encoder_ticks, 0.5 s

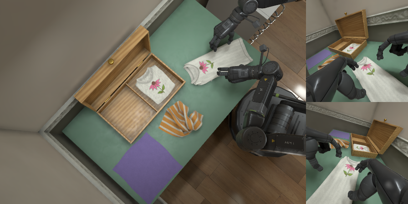R joints 98 29 -98 68 128 -49 -21, 602 -50 890, -23 29 -93, 63 77 9, 67, tips 15 6 124, 24 88 126, 6 88 125, -10 40 66, -21 39 59. L joints 95 24 -94 114 40 -99 132, 526 47 890, 31 -22 -92, -77 -62 -11, 68, tips 15 -5 124, 24 -89 125, 6 -88 125, -10 -40 66, -21 -39 60. Torso joints 212. Base. Camera 696 524 2115, 7 -14 -99, -89 -45 0
3166,2382,935,2821,3506,1494,1806,67,15,6,124,24,88,126,6,88,125,-10,40,66,-21,39,59,3128,2323,983,3340,2506,926,3554,68,15,-5,124,24,-89,125,6,-88,125,-10,-40,66,-21,-39,60,212,0,0,2048

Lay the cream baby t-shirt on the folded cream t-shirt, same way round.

3105,2295,980,2667,3550,1399,1682,67,15,6,124,23,89,126,7,88,125,-10,40,66,-21,39,59,3091,2267,966,3280,2482,905,3645,68,15,-6,124,24,-88,125,6,-88,126,-10,-40,66,-21,-39,60,212,0,0,2048
